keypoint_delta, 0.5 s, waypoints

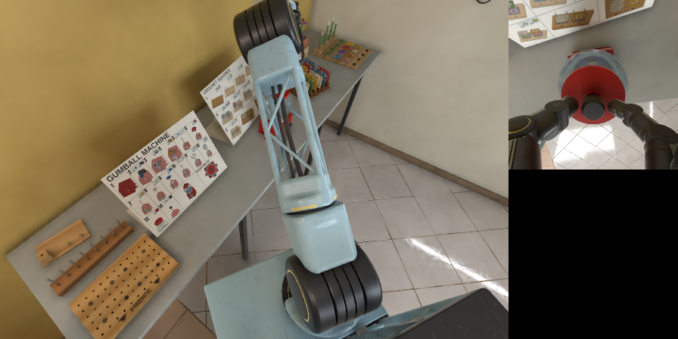R 108 642 958, -1 100 0, 74 1 67, 39, tips 0 -32 176, 30 124 157, 0 30 178, -30 125 157. Base. Camera 919, 0 80 60, 100 0 0

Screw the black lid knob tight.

R499499500549500484453500514t500500500i500499500m500501499r500501499 B500500500
